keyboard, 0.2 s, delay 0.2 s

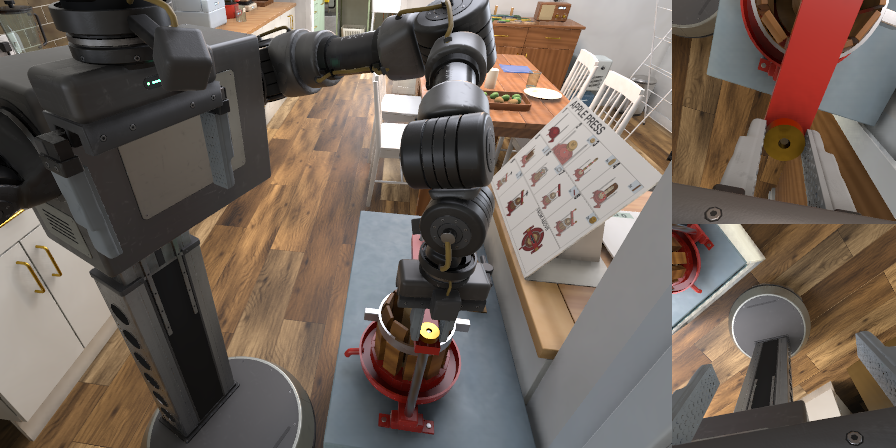R -139 186 278, 0 100 0, -53 0 -85, 110. L 144 463 362, 0 100 0, 100 0 -5, 29. Base. Camera 1502, 1 60 80, 100 -1 0

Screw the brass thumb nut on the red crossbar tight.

L> w1 e22 x29
